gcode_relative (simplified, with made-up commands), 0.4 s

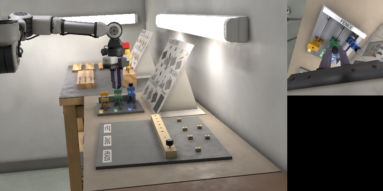R 619 352 100, 0 0 -100, 73 69 0, 22. Base. Camera 511 -1314 404, 12 97 -21, 99 -14 -5

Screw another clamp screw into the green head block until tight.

G91 G1 X0.0 Y-0.2 Z-0.4 A0.1 B0.0 C15.7 S22.1
